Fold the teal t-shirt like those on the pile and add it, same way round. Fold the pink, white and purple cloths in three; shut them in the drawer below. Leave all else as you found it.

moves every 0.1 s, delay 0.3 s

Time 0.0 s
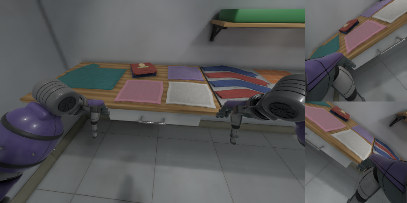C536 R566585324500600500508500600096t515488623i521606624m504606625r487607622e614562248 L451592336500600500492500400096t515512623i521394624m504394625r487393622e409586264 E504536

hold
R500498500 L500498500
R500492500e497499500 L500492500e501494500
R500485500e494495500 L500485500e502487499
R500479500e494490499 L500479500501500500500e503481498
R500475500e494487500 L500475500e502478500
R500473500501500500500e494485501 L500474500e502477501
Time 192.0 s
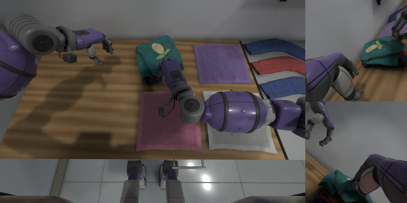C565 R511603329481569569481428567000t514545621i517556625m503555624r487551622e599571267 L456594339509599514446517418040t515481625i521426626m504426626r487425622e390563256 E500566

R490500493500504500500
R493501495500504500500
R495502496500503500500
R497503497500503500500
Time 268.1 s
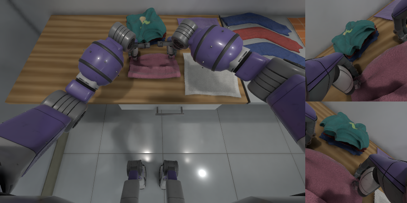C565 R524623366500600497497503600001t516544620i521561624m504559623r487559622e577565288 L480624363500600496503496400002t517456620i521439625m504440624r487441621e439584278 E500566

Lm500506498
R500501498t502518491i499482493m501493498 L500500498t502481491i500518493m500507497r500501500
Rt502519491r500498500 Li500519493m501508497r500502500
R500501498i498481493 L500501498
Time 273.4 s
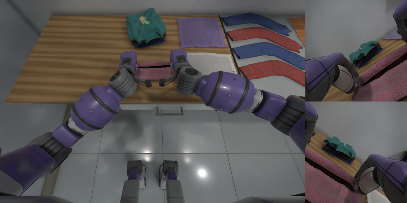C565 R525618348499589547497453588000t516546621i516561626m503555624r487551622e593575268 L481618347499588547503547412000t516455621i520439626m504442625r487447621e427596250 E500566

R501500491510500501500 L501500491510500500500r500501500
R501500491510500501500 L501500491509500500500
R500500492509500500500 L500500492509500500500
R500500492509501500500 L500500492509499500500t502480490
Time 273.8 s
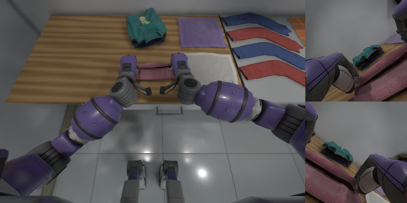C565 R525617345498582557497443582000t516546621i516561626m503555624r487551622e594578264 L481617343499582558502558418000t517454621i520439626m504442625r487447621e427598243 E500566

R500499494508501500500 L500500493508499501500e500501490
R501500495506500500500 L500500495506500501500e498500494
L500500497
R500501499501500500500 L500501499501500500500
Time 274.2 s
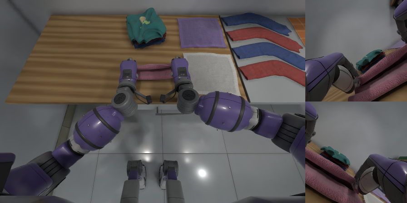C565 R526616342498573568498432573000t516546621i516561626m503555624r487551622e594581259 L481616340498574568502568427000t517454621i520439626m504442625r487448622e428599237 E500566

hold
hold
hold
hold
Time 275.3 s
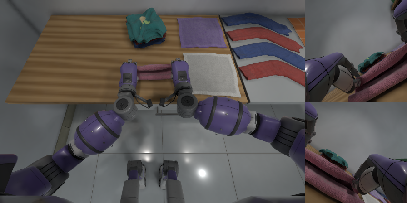C565 R526616341498570572498428570000t517545621i519561627m503555625r487553622e594582258 L481616339498570572502572430000t518455621i522439626m504442625r487448622e427599235 E500566

R500499499i500503500m500503500r500503500 L500500499t498512502i500497500m500496500r500494500
R500499498t500500499i500502500 L500500498t499505501i500498500m500498500r500497500
R501499498t500498500i500504501m500503500r500504500 L500500498t500504500i500496500m500496500r500496500
R501499497i500502500m500502500r500502500 L500499497t500501500m500498500r500498500
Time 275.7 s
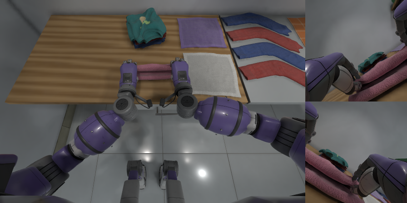C565 R526616341498570572498428569013t515532625i521559625m504560625r487560622e594582257 L481616339498570572502572430008t516464624i521441625m504441625r487441621e427599235 E500566

R500499496t500497500i500503500m500502500r500503500e502497501 L500499496t500502500i500497500m500497500r500497500
R500499495 L501499495i500498500
R500499494499500500500m500501500 L501498493499500500500
R501499490i500501500m500501500 L501498491
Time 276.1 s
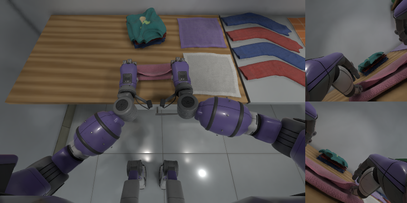C565 R526616340498570572498428570018t515530625i521563626m504563625r487564622e594582257 L481616338498570572502572430019t515470625i521437625m504436625r487436621e427599234 E500566

R501498488499500500500 L500498488499500500500
R501498487499500500500t500499500i500501500m500501500r500501500 L501498486t500501500i500499500m500499500r500499500
R501498486 L501498485499500500500
R501498485498500500500m500501500 L501498486498500500500
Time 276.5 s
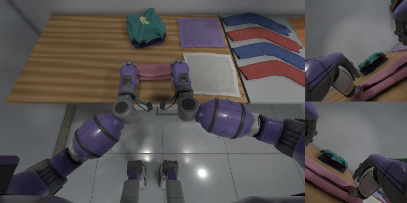C565 R526616337498570571498429570021t515529624i521565625m504565625r487566622e595581256 L481616335498570571502571430022t515471625i521435625m504435625r487434621e426599232 E500566

R501497486497500500500 L500497487497500500500
R500496487496500500500t500497500i500502500m500502500r500502500 L500496488496500500500t500502500i500498500m500498500r500498500
R500493489494500500500m500502500 L500493489494500499500
R501491490492500500500i500502500m500502500r500502500 L501491490492500499500t500502500
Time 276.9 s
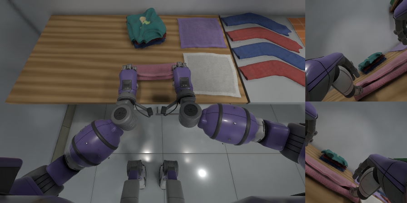C565 R526615331498571570498430571023t515528624i521566625m504566625r487566622e597581253 L482615329498572570502570428023t515472625i521434625m504434625r487433621e425599228 E500566

R501488491491500499500t501497500i500503500m500503500r500503500e507492505 L501489490491500500500t501503500i500497500m500497500r500497500
R500488491492500499500e506492506 L501487491492500500500i500498500m500498500r500498500
R500487491492500500500t500497500i500504500m500504500r500504500 L501487491492500500500t500504500i500496500m500496500r500496500
R500487492493500500500t500498500i500502500m500502500r500502500 L500487492493500500500t500502500i500498500m500498500r500498500e499500508
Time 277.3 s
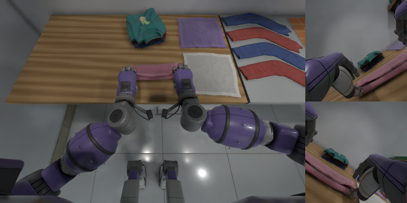C565 R526612326498577564498436577027t514525624i521568625m504568626r487568622e599580252 L482612324499577564503564423027t514474625i521432625m504432625r487432621e424599226 E500566

R500488493494500500500t500496500i500504500m500504500r500504500 L500488493494500500500t500504500i500496500m500496500r500496500
R500490494495500500500t500497500 L500490495495500500500
R501494497497500500500 L500494497496500500500
hold
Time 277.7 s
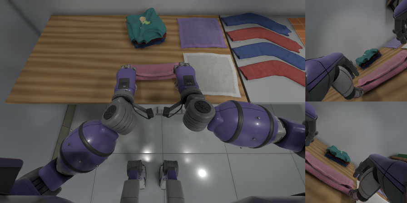C565 R527607322498584554498446584034t515522624i521572625m504572626r487572622e601577254 L482607320499584554502554416034t515478625i521428625m504428625r487428622e424598228 E500566

R500500500
L500500500
hold
B500498500
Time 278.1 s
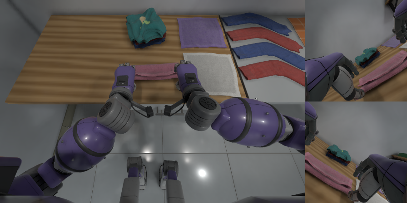C565 R527604320498586550498450586040t515520624i521575625m504575626r487575622e602576255 L482604318499587550502550413040t515480625i521426625m504426625r487425622e425599230 E500566

B500493499
L501500500 B500488499
B500483498
B500479498
B501475497
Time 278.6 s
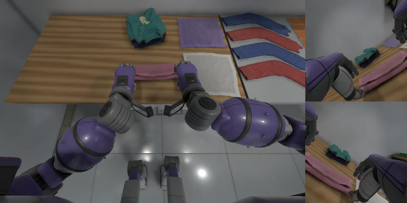C565 R527604320498586550498450586040t515520624i521575625m504575626r487575622e603576255 L482604318499587550502550413040t515480625i521426625m504426625r487425622e425599230 E500566

B501470497
B500468496
B500464496
B500463496
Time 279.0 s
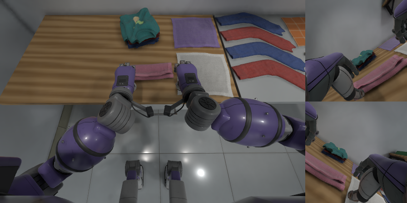C565 R527604320498586550498449586040t515520624i521575625m504575626r487575622e602576255 L482604318499587550502550413040t515480625i521426625m504426625r487425622e425599230 E500566

B500462496
B500462496
B500461496
B500463496
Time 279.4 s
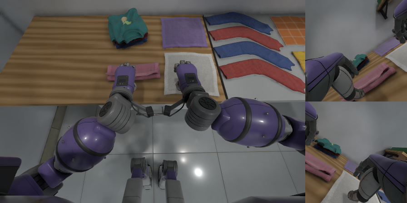C565 R527604320498586550498449586040t515520624i521575625m504575626r487575622e602576255 L482604318499587550502550413040t515480625i521426625m504426625r487425622e425599230 E500566

B500464496
B500466496
B500469496
B500472497
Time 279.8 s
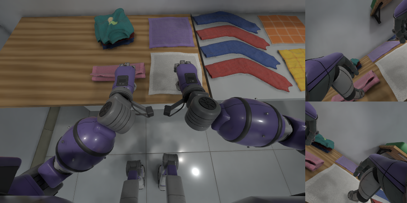C565 R526604320498586550498450586040t515520624i521575625m504575626r487575622e602576255 L482604318498587550502550413040t515480625i521426625m504426625r487425622e424599230 E500566

B500475497
B500480498
B500484498
B500489499
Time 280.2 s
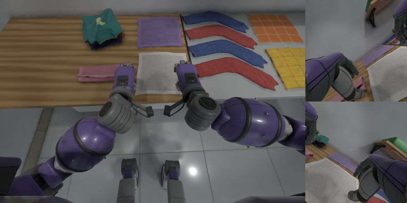C565 R527604320498586550498449586040t515520624i521575625m504575626r487575622e602576255 L482604318498587550502550413040t515480625i521426625m504426625r487425622e425599230 E500566

B500494499
hold
hold
hold
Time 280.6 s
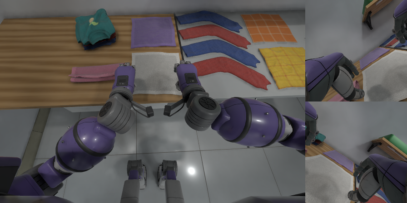C565 R526604320498586550498449586040t515520624i521575625m504575626r487575622e602576255 L482604318498587550502550413040t515480625i521426625m504426625r487425622e424599230 E500566

hold
hold
R500502499498500500500 L500502500498500500500
R499504498496500500500 L500505500496501500500
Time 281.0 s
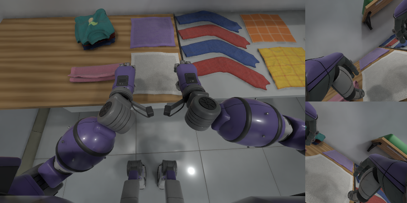C565 R527604320498586550498450586040t515520624i521575625m504575626r487575622e602576255 L482604318499587550502550413040t515480625i521426625m504426625r487425622e425599230 E500566

R499506498494501500500 L500506500494501500500
R499507498493501500500 L499507500494501500500
R499508498493501500500 L500508501493501500500
R500508498492501500500 L499509501492500500500
R500509498491501500500 L500509501491500500500
